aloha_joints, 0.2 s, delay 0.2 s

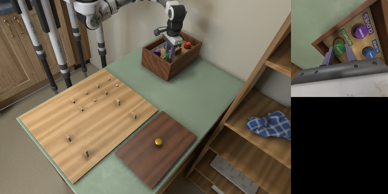R joints -81 101 80 113 76 94 81, 647 168 131, 0 0 -100, -90 43 0, 35. Torso joints 623. Base. Camera 1053 -613 770, -37 54 -76, 78 62 7
[-1.406, 1.762, 1.401, 1.980, 1.328, 1.648, 1.416, 0.32, 0.623, 0.000, 0.000, 0.000]

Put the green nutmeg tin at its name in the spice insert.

[-1.404, 1.752, 1.418, 1.992, 1.344, 1.634, 1.406, 0.29, 0.623, 0.000, 0.000, 0.000]
